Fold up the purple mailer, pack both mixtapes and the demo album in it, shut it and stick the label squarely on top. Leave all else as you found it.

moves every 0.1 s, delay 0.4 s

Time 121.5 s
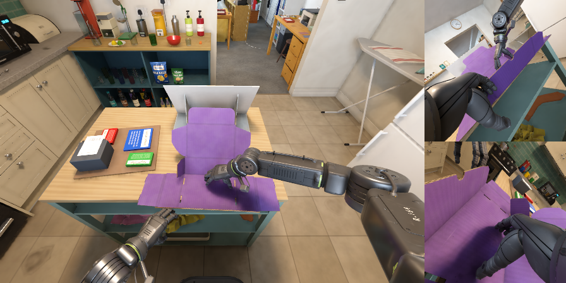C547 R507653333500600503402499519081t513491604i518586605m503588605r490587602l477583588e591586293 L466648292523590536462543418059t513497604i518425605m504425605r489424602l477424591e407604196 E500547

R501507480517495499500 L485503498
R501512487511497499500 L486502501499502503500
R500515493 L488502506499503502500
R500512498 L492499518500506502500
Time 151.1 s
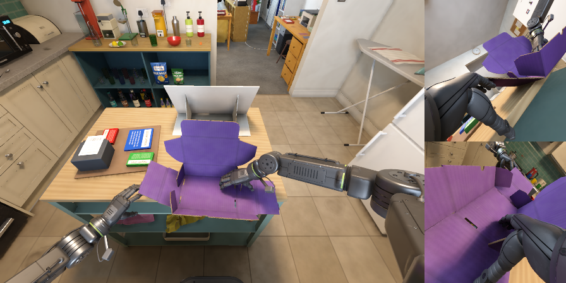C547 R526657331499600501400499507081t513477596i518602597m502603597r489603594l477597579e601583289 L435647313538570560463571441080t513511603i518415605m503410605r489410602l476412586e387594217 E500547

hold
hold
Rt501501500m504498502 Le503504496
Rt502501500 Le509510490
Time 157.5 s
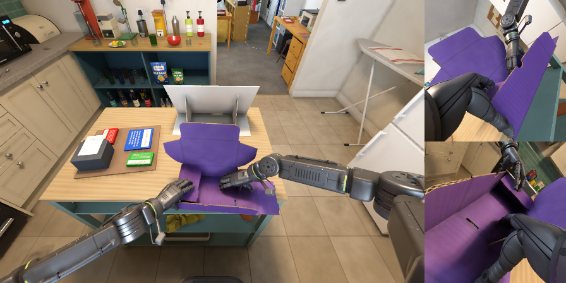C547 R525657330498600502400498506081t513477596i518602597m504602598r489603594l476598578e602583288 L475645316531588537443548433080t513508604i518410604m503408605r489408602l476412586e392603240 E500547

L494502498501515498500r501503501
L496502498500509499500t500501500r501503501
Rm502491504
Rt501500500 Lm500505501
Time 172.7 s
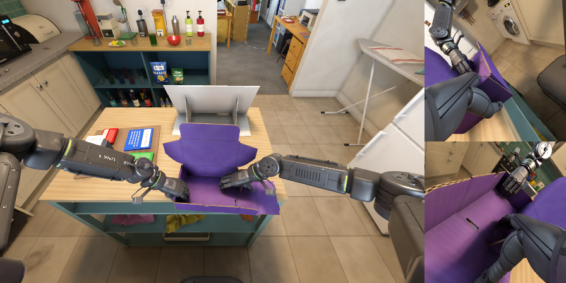C547 R525656330497600502400497506081t513477596i518602597m504602598r489603594l476598578e602583287 L468654318501600500400501504009t514466602i517445604m504443604r490443602l477439591e405553297 E500547

Rt502501501 Lr500502500
Li499513495
hold
Lr500503499
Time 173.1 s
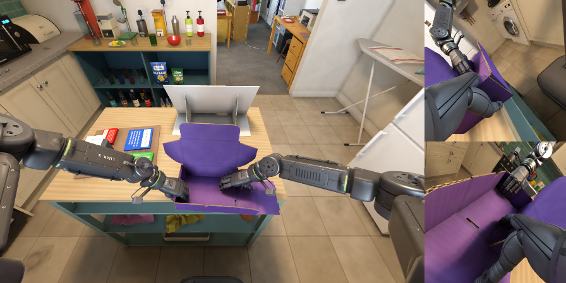C547 R525656330498600502400498506081t513478596i518602597m504603597r489603594l476598578e602583287 L468654318501600500400501504006t514465603i518447604m504446603r490446601l477443591e404553297 E500547

hold
hold
Lt503470482i500511496m500502499
Lt502476488i500507498m500499500r501502500
Lt501481491i500504499m499498501r501501500
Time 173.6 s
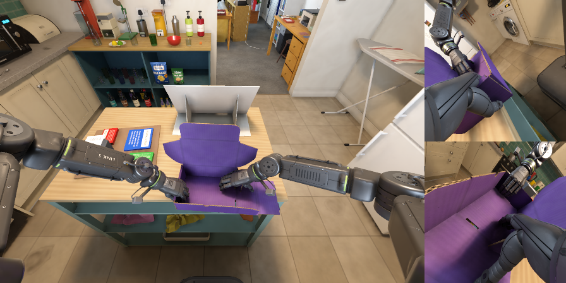C547 R525656330498600502400497506081t513477596i518602597m504602598r489603594l476598578e602583287 L468654318501600500400501504006t514465603i517447604m504446604r489446601l476444591e405553297 E500547

Rm500493504 Lt501484493i500502499m499497501
Lt500486494i500501499m500500499r500501500
Lt500488495i500500499m500500499
Rt502503502 L501499500500500498500t500489496
Rm500494503 Li500500501m500499501
L501499500m500500501l500501500
Li500502500
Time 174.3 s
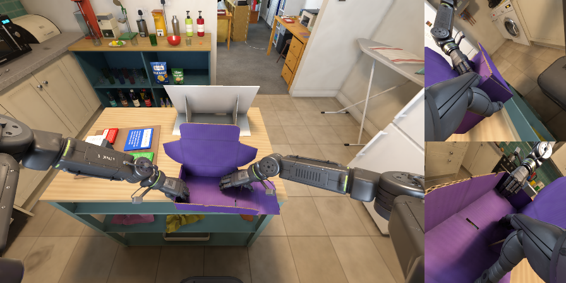C547 R525656330497600502400497506081t513477596i518602597m504602598r489603594l476598578e602583287 L468653318502600500400502503009t514466604i518446604m503444604r490445602l477444591e404554297 E500547

Rm499494503 Li500503499m500501500l500502500
Rt503503501 Lm500501500
hold
Rm500495503
Lt501487496m500501500
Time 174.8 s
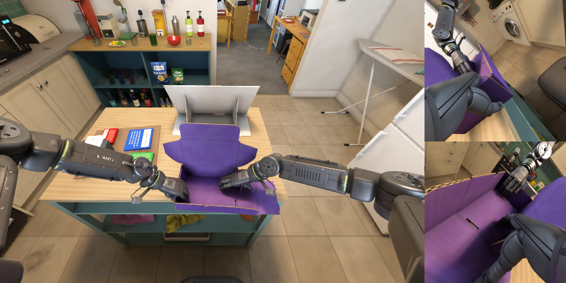C547 R525656330497600502400497506081t512477596i518602597m504602598r489603594l476598578e602583287 L469653318503600500400503504009t513467604i518446605m503444604r490445602l477444591e403554296 E500547

Lt502476489i500508498m500504499r500502500
Lt505464477i499516494m501508497r500504499
Lt506462474i499517493r500505499
Rm499494502 L502498500t506462474i499517493m501508497r500505498l500502500
L502497500m500507497r500504499
L502496500
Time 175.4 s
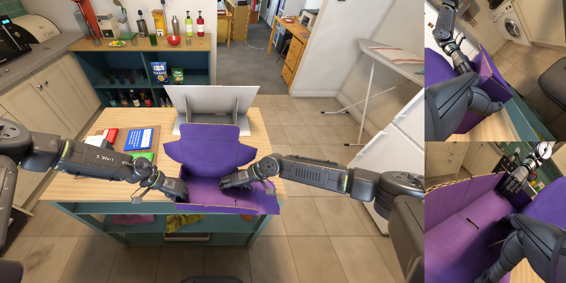C547 R525656330498600502400497506081t513478596i518602597m504602598r489603594l476598578e602583288 L468653318504600500400504504007t514466604i518447604m503446604r490446602l476445592e403554296 E500547

L502496500l501502500
Lt506462473r501504499
Rt503503502 Lr501505499
Rm499494504 Ll501502500
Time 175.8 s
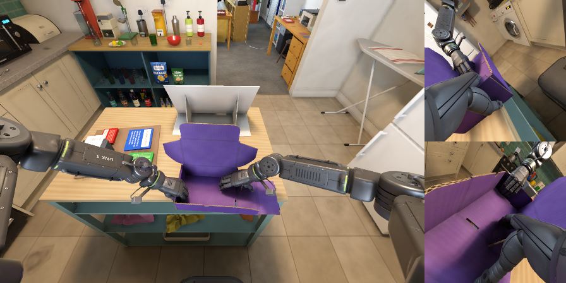C547 R525656330498600502400498506081t513478596i518602597m503602597r489603594l476598578e602583287 L468653318503600500400503504003t514465604i517449604m504448604r489447601l476446592e403554296 E500547

L502500500
L502501500
L502501500
Rm500495504
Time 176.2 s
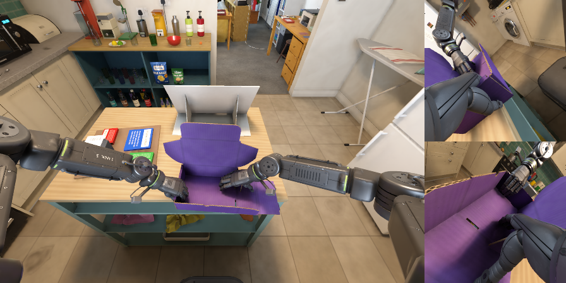C547 R525656330498600502400498506081t513477596i518602597m503602597r489603594l476598578e602583287 L468653318503600500400503504003t513465604i517449604m504448604r490448602l477447592e403554296 E500547

hold
hold
Rm499496503
hold
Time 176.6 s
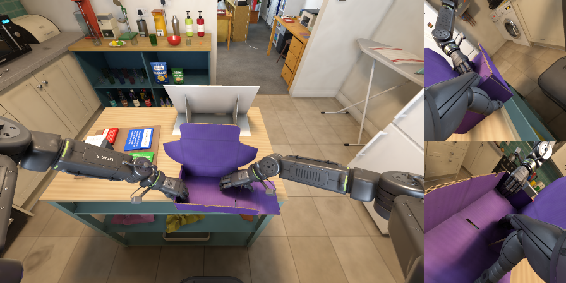C547 R525656330498600502400497506081t513477596i518602597m503602598r489603594l476598578e602583287 L469653318503600500400503504003t513465604i517449604m504448604r490448602l477447592e404554296 E500547

Lt505466478i500513495m500505498r500505498l499501499
R502508498 Lt503472484i501509497m500503499r500504499
R502504498 Lt502476488i501507498m500501500r500503499
R502498498t503504501 Lt502480491i501505499m499500500l501501500
R501488499m500496502 Lt501482492i500503499
R501472499 Lt501484493i500502499m500499500r500502499
R499456500499501499500t499499500m501500499 Lt500486494l500501500
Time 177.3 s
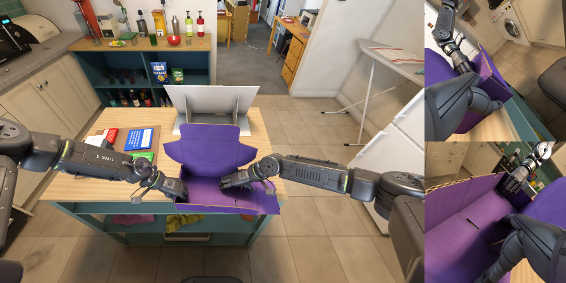C547 R525656330497600502400497506081t513477596i518602597m503602598r489603594l476598578e602583287 L468653318503600500400503504004t513465604i517449604m503448604r490448602l476447592e403554296 E500547

R495446498499501500500t498497499m501503498 Lt500488495
R485448499499503502500t498496499m500504498 Lt499489496m500501500
R468460499498506506500m500503498e492488512
R451476500497510509500e481498518 Lt499489496r500501500
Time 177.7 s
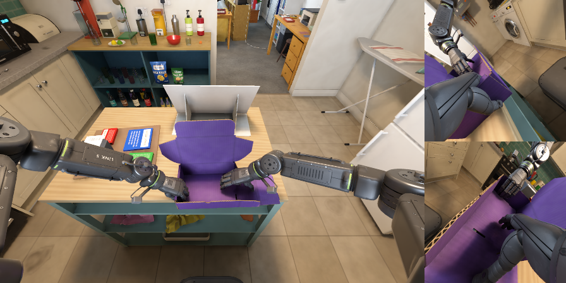C547 R525651328499600501400499506081t515481597i518602597m503598600r489603594l476598578e603581286 L469653317503600500400504504005t514464604i518446605m503446604r490448602l477448592e403554295 E500547

R438487500496512512500e472507521
R434494500496513512500e467513521 Lt499490496
R436498500497511510500e463515520 Lr500502499
R443503500498508508500e463515518
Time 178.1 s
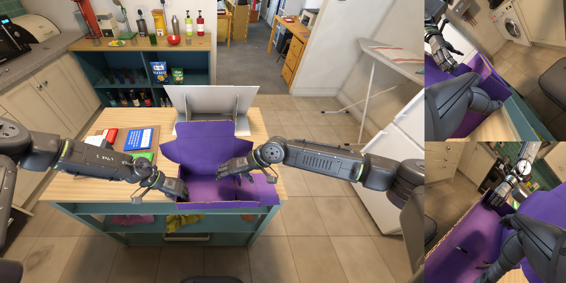C547 R519636329495600499401496511081t513477596i518602597m503602598r489603594l476598578e605574288 L469653317504600499400504503005t514464604i518446604m503446605r490448602l477448592e403554295 E500547

R452506500 Li500504500
R462507501
R475506501
R486504500
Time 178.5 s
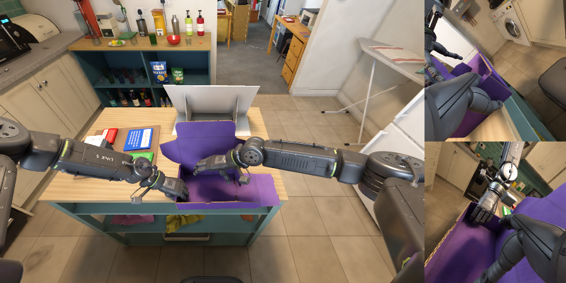C547 R500633329485599496404486523081t513477596i518602597m503602597r489603594l476598578e595577295 L469653317504600500400504503005t514464604i518446604m503446605r489447602l477448592e403554295 E500547

Lt499491496i499503499
Lt499492497m500499500r500501500
Li500502499
Lt499491496i500503499m501500500
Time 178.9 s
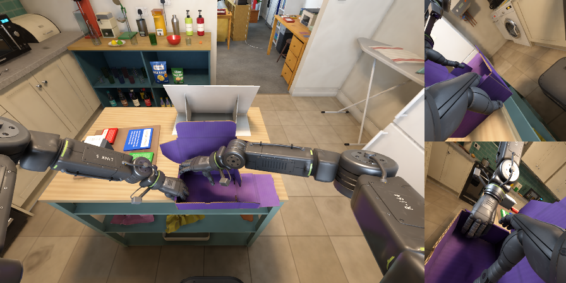C547 R486635329481598496405482527081t513477596i518602597m503602597r489603594l476598578e585580299 L469653317504600500400504503005t514464604i518446605m503446605r489447602l477448592e403554295 E500547

Lt499489496r501502499
hold
Li500504499m500502500l500501500
hold
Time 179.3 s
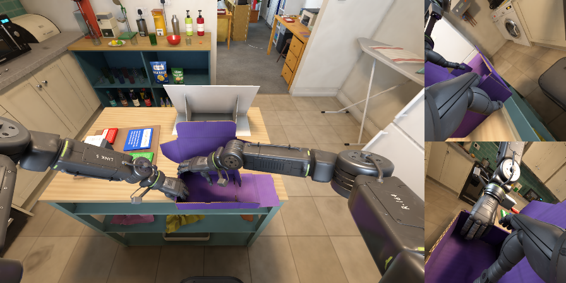C547 R485636329480598496405482527081t513477596i518602597m503602597r489603594l476598578e583581300 L469653317504600499400504503006t513465604i518446605m503445605r489447602l477448592e403554295 E500547

Lr500501500
R501499499
Lt499490496m500500499
Lt499491496r500502499
Li500503499
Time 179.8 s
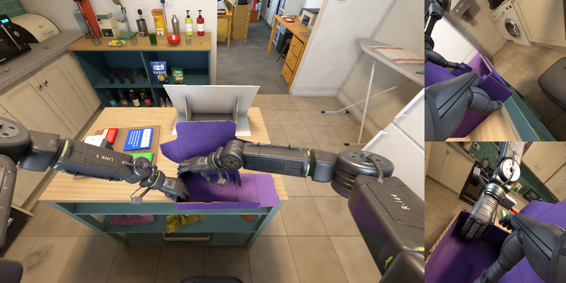C547 R485636329480598496405482527081t513477596i518602597m503602597r489603594l476598578e583581299 L469653317504600499400504504005t513464604i518446605m504446605r490447602l476448592e403554295 E500547

Lt499490496i500504499m500501500
Lt499489496r500501500
R501502499500498500500
R501504500500496500500
R501508501500494500500 Lr500502499
R500512503500493500500
R500513502500494500500
R500513501501496500500
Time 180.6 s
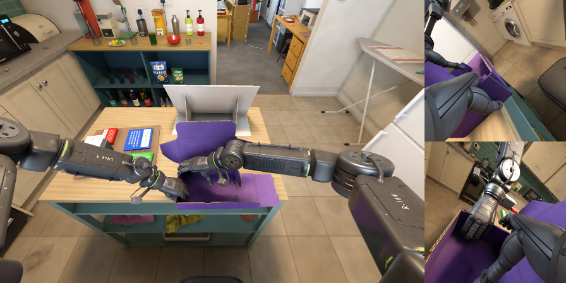C547 R485636330480598496405482526081t513477596i518602597m503602597r489603594l476598578e583581299 L469653317504600499400504503006t513464604i518446605m504446605r490447602l476448592e403554295 E500547

R500512499 Lr500501500
R501513499
R501511499m499495503 Li500505499
Rm499492505
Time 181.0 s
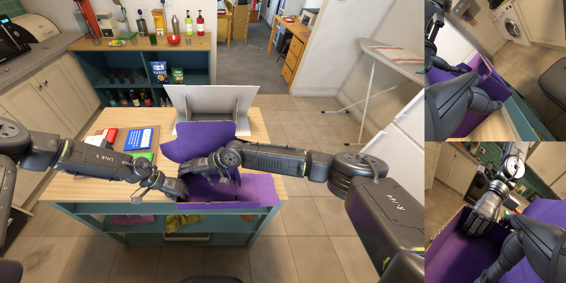C547 R485639330481598495404482520081t513477596i518602597m503602597r489603594l476598578e582583299 L469653317504600499400504503006t513464604i518446605m504446605r490447602l476448592e403554295 E500547

R501502499m498489506
R501496499i499496502m498487507e497492505
R501492499m498485507 Lt500491497i500504499
R501491499i500499501m498486507
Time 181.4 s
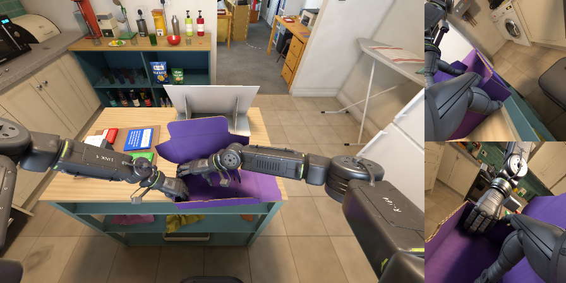C547 R485642331479598496404480517081t513477596i518604595m505610593r489603594l476598578e581585299 L469653317504600500400504503006t513464604i518446605m504446605r489447602l477448592e403554296 E500547

R501493498i500501500 Lt500492497
Lt499493497i500503499
Lt499494498i500502500m499500500
Rm500500499 Li500502499
